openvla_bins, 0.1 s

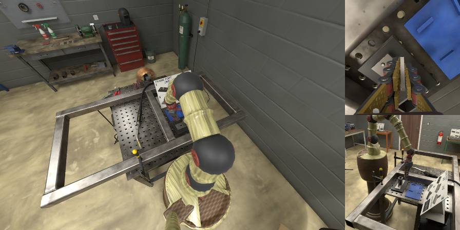R 34 33 1050, 20 51 84, 23 -85 47, 7. Base. Camera 978, 0 -59 -81

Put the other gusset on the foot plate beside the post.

132 133 125 125 123 103 0 128 128 128
